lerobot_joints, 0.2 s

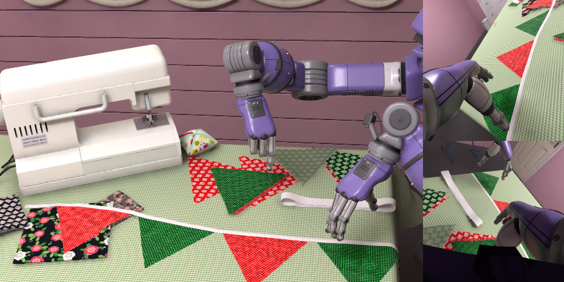R joints 124 47 -44 74 -87 106 137, 599 -288 115, -6 -15 -99, 33 93 -16, 55, tips 15 -1 125, 16 93 125, 6 44 75, -10 40 66. L joints 118 12 -52 103 40 -115 62, 587 -10 92, 0 0 -100, -100 0 0, 96, tips 15 12 123, 21 -106 124, 4 -106 125, -13 -107 122. Torso joints 155. Camera 1411 785 1001, -45 -72 -53, -82 57 -7
{"right_j1.pos": 123.5, "right_j2.pos": 47.2, "right_j3.pos": -44.1, "right_j4.pos": 73.6, "right_j5.pos": -87.0, "right_j6.pos": 106.4, "right_j7.pos": 137.2, "right_grip.pos": 57, "right_thumb_x.pos": 15.3, "right_thumb_y.pos": -1.2, "right_thumb_z.pos": 124.7, "right_index_x.pos": 15.5, "right_index_y.pos": 93.3, "right_index_z.pos": 125.5, "right_middle_x.pos": 5.9, "right_middle_y.pos": 43.8, "right_middle_z.pos": 74.7, "right_ring_x.pos": -9.9, "right_ring_y.pos": 40.2, "right_ring_z.pos": 66.0, "left_j1.pos": 117.5, "left_j2.pos": 11.8, "left_j3.pos": -51.8, "left_j4.pos": 103.1, "left_j5.pos": 40.5, "left_j6.pos": -115.2, "left_j7.pos": 61.7, "left_grip.pos": 100, "left_thumb_x.pos": 15.1, "left_thumb_y.pos": 12.0, "left_thumb_z.pos": 123.1, "left_index_x.pos": 21.1, "left_index_y.pos": -105.7, "left_index_z.pos": 124.2, "left_middle_x.pos": 4.0, "left_middle_y.pos": -106.2, "left_middle_z.pos": 125.3, "left_ring_x.pos": -12.5, "left_ring_y.pos": -106.9, "left_ring_z.pos": 121.5, "t1.pos": 155.0}

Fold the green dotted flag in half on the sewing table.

{"right_j1.pos": 126.8, "right_j2.pos": 45.6, "right_j3.pos": -49.2, "right_j4.pos": 68.6, "right_j5.pos": -87.0, "right_j6.pos": 103.2, "right_j7.pos": 136.7, "right_grip.pos": 42, "right_thumb_x.pos": 15.3, "right_thumb_y.pos": 9.4, "right_thumb_z.pos": 115.6, "right_index_x.pos": 15.5, "right_index_y.pos": 82.1, "right_index_z.pos": 112.6, "right_middle_x.pos": 5.8, "right_middle_y.pos": 43.1, "right_middle_z.pos": 75.2, "right_ring_x.pos": -9.8, "right_ring_y.pos": 39.7, "right_ring_z.pos": 66.1, "left_j1.pos": 117.5, "left_j2.pos": 11.8, "left_j3.pos": -51.8, "left_j4.pos": 103.2, "left_j5.pos": 40.4, "left_j6.pos": -115.2, "left_j7.pos": 61.7, "left_grip.pos": 100, "left_thumb_x.pos": 15.1, "left_thumb_y.pos": 12.0, "left_thumb_z.pos": 123.1, "left_index_x.pos": 21.1, "left_index_y.pos": -105.7, "left_index_z.pos": 124.2, "left_middle_x.pos": 4.0, "left_middle_y.pos": -106.2, "left_middle_z.pos": 125.3, "left_ring_x.pos": -12.5, "left_ring_y.pos": -106.9, "left_ring_z.pos": 121.5, "t1.pos": 154.9}
